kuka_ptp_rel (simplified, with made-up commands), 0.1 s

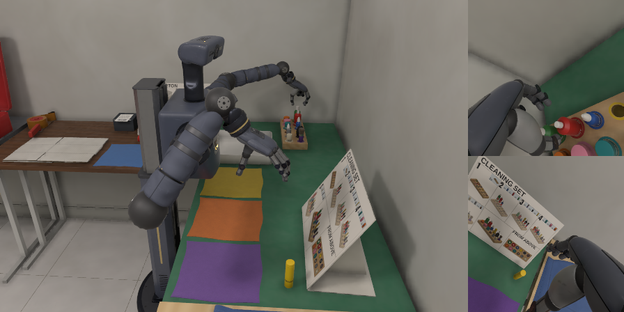R joints 115 100 -58 125 -76 105 -153, 300 -419 356, 0 0 -100, 100 0 0, 96, tips 15 -12 123, 21 106 124, 4 106 125, -13 107 122, -28 104 102. L joints 82 87 -73 66 87 -60 -14, 490 712 170, -2 13 -99, -98 -17 0, 49, tips 15 -14 125, 24 -78 126, 6 -79 126, -10 -41 66, -21 -39 60. Torso joints 604. Base. Camera 299 -1293 842, -7 89 -45, 100 8 -1

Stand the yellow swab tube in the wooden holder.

R: PTP_REL {A1 -0.04, A2 -0.06, A3 -0.04, A4 -0.02, A5 -0.05, A6 -0.03, A7 0.02}
L: PTP_REL {A1 -0.43, A2 1.80, A3 0.22, A4 5.04, A5 -0.78, A6 -0.21, A7 3.87}
L: GRIP(49.6)
